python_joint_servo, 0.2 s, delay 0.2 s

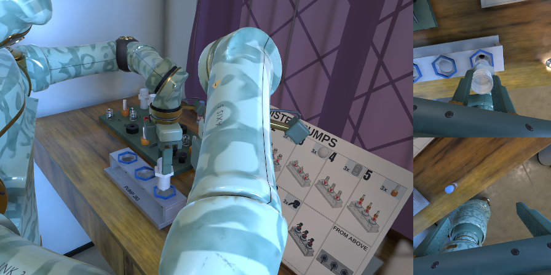R joints 126 53 -82 116 -117 134 -163, 441 -234 283, 0 0 -100, 0 -100 0, 110. L joints 104 30 -83 118 132 -118 128, 439 87 147, 0 0 -100, 0 -100 0, 30. Torso joints 199. Base. Camera 275 -570 614, 32 80 -50, 94 -33 8
right.servo_j([2.192, 0.930, -1.438, 2.024, -2.048, 2.340, -2.846])
right.gripper.move(0.110)
left.servo_j([1.813, 0.521, -1.450, 2.051, 2.304, -2.065, 2.229])
left.gripper.move(0.030)
torso.move(0.199)
base.move(0.000, 0.000, 0.000)

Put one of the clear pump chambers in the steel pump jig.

left.servo_j([1.784, 0.526, -1.456, 2.046, 2.265, -2.050, 2.226])
left.gripper.move(0.000)
